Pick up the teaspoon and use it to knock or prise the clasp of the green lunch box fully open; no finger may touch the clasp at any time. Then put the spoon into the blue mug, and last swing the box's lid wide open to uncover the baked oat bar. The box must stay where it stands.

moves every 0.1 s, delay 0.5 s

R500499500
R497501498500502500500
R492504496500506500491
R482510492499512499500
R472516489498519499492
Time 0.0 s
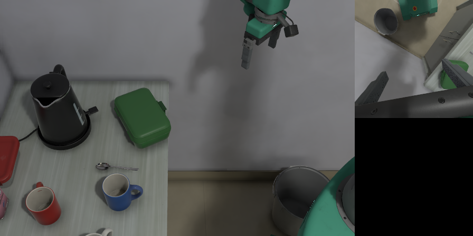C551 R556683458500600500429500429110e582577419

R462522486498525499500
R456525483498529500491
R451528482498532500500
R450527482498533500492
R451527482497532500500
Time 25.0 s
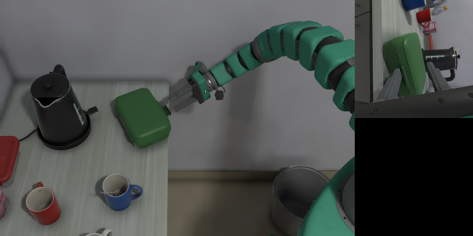C551 R496751471415531457472405487052e574680473

R497502497
R493505495
R490509493500501501500
R488510492
R488508492
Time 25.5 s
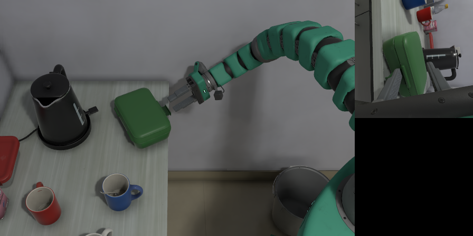C551 R496751471415531457472405486052e574680473

R490505494
R493503496
R495501497
R497500498
R499498499
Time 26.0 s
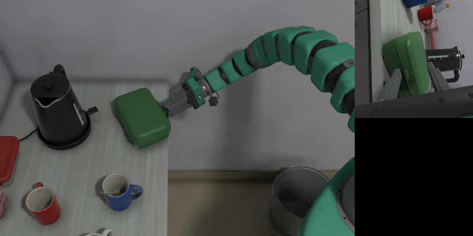C551 R490755468415530458473405487052e570684471

R500493499
R500487499501500499500
R498480498501500497500
R496474497502500496500
R494470496502499496500
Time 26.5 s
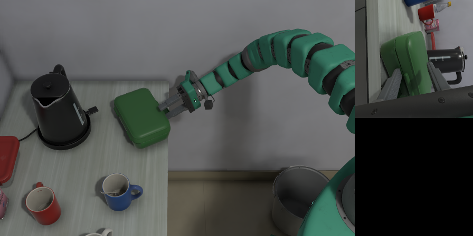C551 R488756467415531458473405487053e568685470

R492470495502499496500
R490471494502500496500
R488472493502500496500
R485473493502500496500
R483475491502500496500
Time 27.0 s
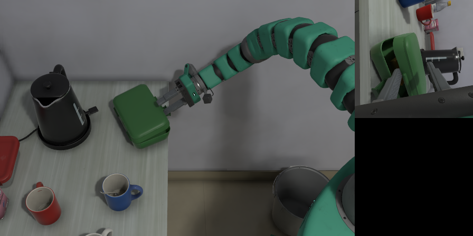C551 R486746466416536459468407484053e565671468

R481477489502499496500
R480478488502499496500
R478481487502500496500
R477483487502500496500
R476486488502500496500
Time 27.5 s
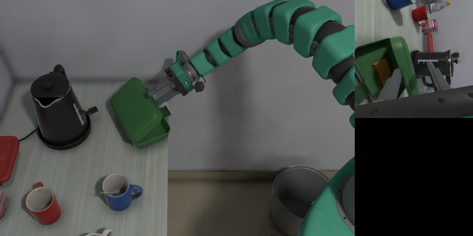C551 R478731462420545461460411480053e557653462

R475488487503500496500
R476491486502500497500
R478494487502500497500
R484497492
R490498494501501499500
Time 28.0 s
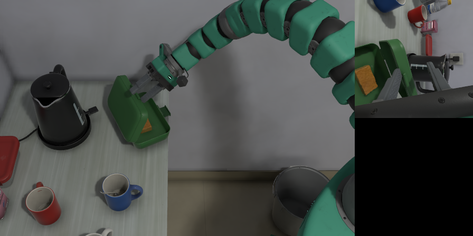C551 R466723456424552462453415477053e546642454

R496498498
hold
hold
hold
R504496501
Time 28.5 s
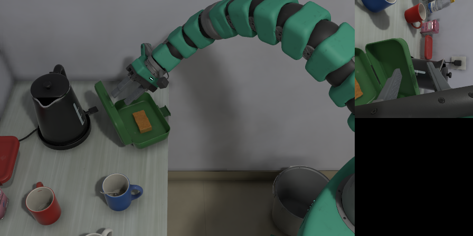C551 R456721451426557463449418475052e537639447

R508493503
R515487506
R520482509
R526475512
R527470514
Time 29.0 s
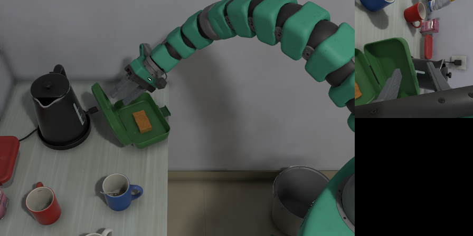C551 R457720451426557464449418475052e537639447

R527469514
R525472512
R519477508
R512484506
R506493503
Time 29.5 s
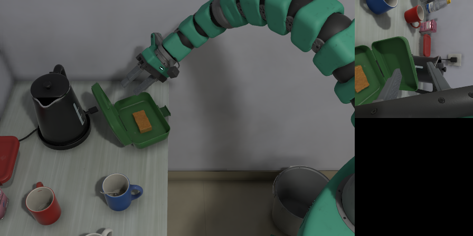C551 R467710456426557464449418475052e546629449

hold
hold
R500498499
hold
hold
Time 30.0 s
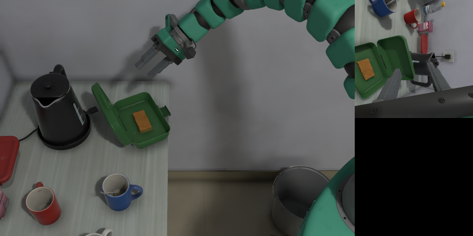C551 R476700461426557464449418475052e553621450

hold
hold
hold
hold
hold
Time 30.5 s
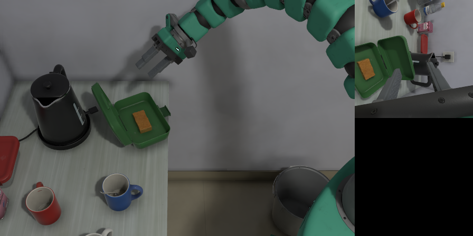C551 R476700461426557464449418475052e553621450

hold
hold
hold
hold
hold
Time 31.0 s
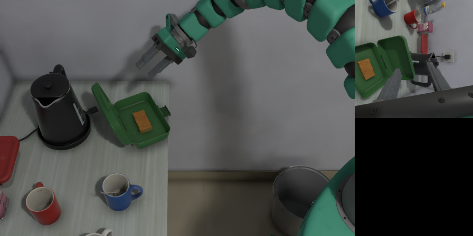C551 R476700461426557464449418475052e553621450

hold
hold
hold
hold
hold
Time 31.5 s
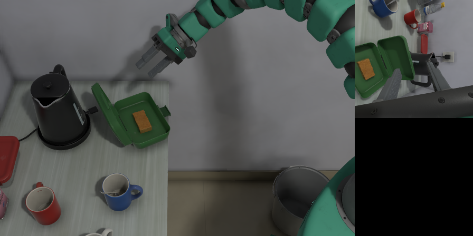C551 R476700461426557464449418475052e553621450

hold
hold
hold
hold
hold
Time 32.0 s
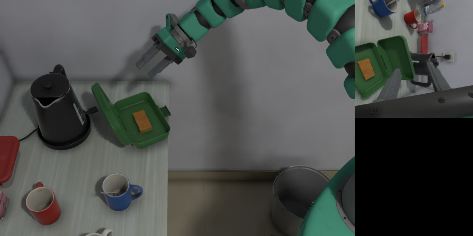C551 R476701461426557464449418475052e553621450

done
